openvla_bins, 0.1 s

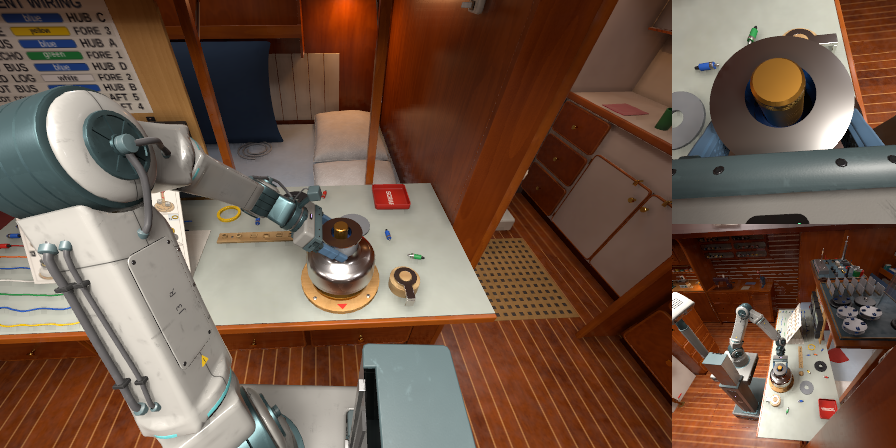R 10 45 692, 76 45 47, 4 69 -72, 83. Base. Head -89 43. Camera 653, 0 -73 -68

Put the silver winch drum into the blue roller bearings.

128 132 131 128 128 128 169 128 128 128 128 128
